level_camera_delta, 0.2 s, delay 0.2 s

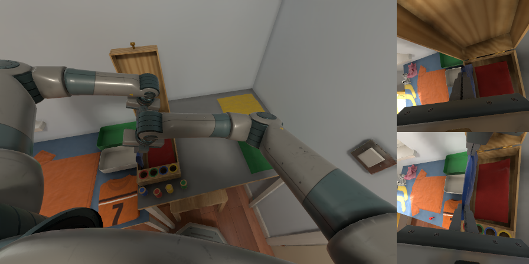R -252 544 326, -46 86 21, 88 42 21, 9. L -294 545 511, -46 86 21, 89 42 20, 2. Base. Head 10 52. Camera 677, 0 79 61, 100 0 0

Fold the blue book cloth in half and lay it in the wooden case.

R526520506500500499495 L526521505500500500498 B500500500 E499500
